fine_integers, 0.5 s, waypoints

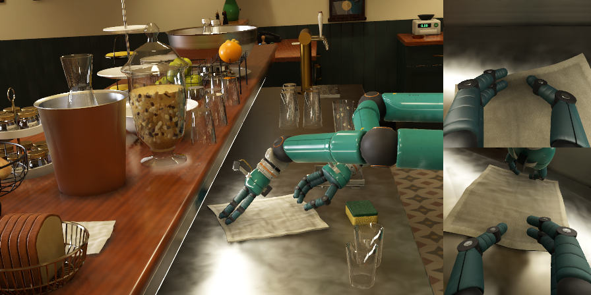R 598 6 33, 77 32 -55, 49 -85 20, 32, tips 0 -25 146, 12 24 146, -12 24 146. L 800 83 24, 68 22 -70, 14 -97 -18, 31, tips 0 25 146, 12 -24 147, -12 -24 147. Camera 541 1584 638, 17 -95 -27, -99 -15 -6
59835,604,3271,-25645,-8468,-14597,3212,0,-2531,14558,1151,2392,14619,-1152,2391,14619,79954,8335,2447,-27074,-882,-11035,3130,0,2458,14564,1152,-2382,14655,-1152,-2382,14655

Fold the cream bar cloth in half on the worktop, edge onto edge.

59839,606,2789,-25644,-8465,-14625,3199,0,-2537,14513,1152,2368,14609,-1152,2368,14609,79929,8349,1834,-27064,-903,-11072,3125,0,2540,14610,1152,-2458,14598,-1152,-2458,14598
